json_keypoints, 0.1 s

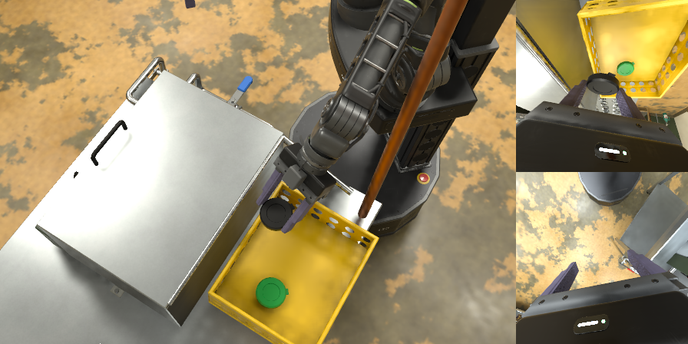R 549 -198 1067, 0 0 -100, 0 100 0, 110. L 480 476 1107, 53 26 -81, -45 89 -1, 66. Camera 593 862 2167, -8 -41 -91, -97 23 -1
{"right": {"points": [548.8, -198.3, 1187.5, 548.6, -263.4, 1067.5, 548.6, -133.4, 1067.4]}, "left": {"points": [416.0, 444.9, 1203.9, 459.9, 514.2, 1106.2, 499.2, 437.3, 1107.4]}}

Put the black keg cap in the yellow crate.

{"right": {"points": [548.8, -198.2, 1187.4, 548.7, -263.2, 1067.4, 548.7, -133.2, 1067.4]}, "left": {"points": [408.9, 463.2, 1158.3, 449.6, 527.9, 1059.1, 485.4, 465.9, 1059.2]}}
